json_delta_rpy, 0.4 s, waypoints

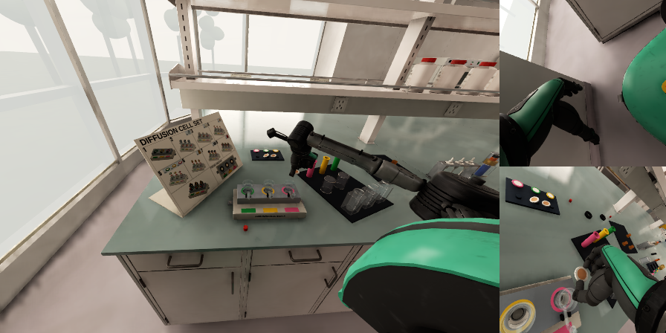R 476 -505 973, -1 0 -100, 39 -92 0, 17, tips 18 24 107, 17 68 108, 6 45 64, -10 42 57, -22 42 52. L 132 312 419, -13 16 -98, -99 7 14, 96, tips 15 12 123, 21 -106 124, 4 -106 125, -13 -107 122, -28 -104 102. Base. Head -32 28. Camera 123 -48 1343, 70 -47 -54, -53 -85 5

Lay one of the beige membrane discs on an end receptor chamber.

{"right": {"position": {"x": -11.2, "y": 33.3, "z": 6.0}, "rotation": {"roll": -0.2, "pitch": -1.0, "yaw": 0.0}, "grip": 0.02, "thumb": {"thumb_x": 0.2, "thumb_y": 3.2, "thumb_z": -1.3}, "index": {"index_x": 0.7, "index_y": -4.8, "index_z": -1.7}, "middle": {"middle_x": 0.0, "middle_y": 0.1, "middle_z": 0.0}, "ring": {"ring_x": -0.1, "ring_y": 0.2, "ring_z": -0.3}, "little": {"little_x": 0.7, "little_y": -0.8, "little_z": 0.7}}, "left": {"position": {"x": -0.5, "y": 0.0, "z": 0.2}, "rotation": {"roll": 0.0, "pitch": -0.1, "yaw": 0.0}}, "base": {"forward": -0.2, "left": 0.0, "turn_left": 0.0}}
